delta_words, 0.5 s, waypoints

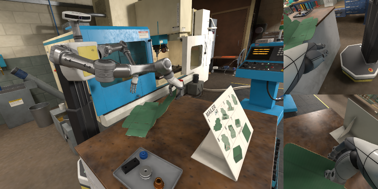R 192 353 842, -16 95 27, 91 24 -33, 17, tips 16 32 134, 26 66 135, 7 65 134, -11 66 131. L -159 491 1449, -30 95 10, -1 -10 99, 38, tips 30 -104 101, 28 -151 109, 5 -165 111, -19 -156 106. Base. Camera 1404, -3 36 93, 100 9 0

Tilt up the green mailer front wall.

R right 0 open 41t496479500i499522500m500523500r499522500 L right 0 open 1t500500500i500497496m500500500 B500500500
